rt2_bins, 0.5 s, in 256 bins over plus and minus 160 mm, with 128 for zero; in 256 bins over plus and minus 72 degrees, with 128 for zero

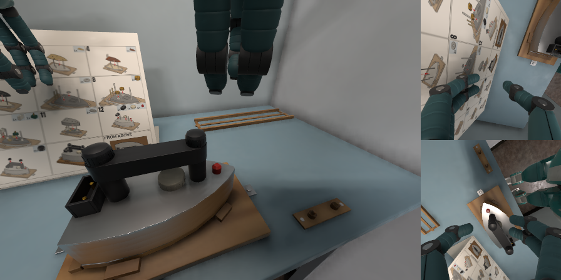R 338 -55 207, -1 1 -100, -95 31 1, 58, tips 0 -38 136, 12 38 139, -12 38 139. L 476 242 191, 0 0 -100, -93 -36 -1, 40, tips 0 30 146, 12 -27 146, -12 -28 147. Base. Head -8 32. Camera 197 -12 226, 84 -12 -53, -14 -99 0

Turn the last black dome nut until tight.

0 115 86 158 128 128 128 134 128 127 129 128 128 128 128 128 128 128 128 128 128 128 128 173 128 128 128 128 128 128 128 128 128 128 128 128 128 128
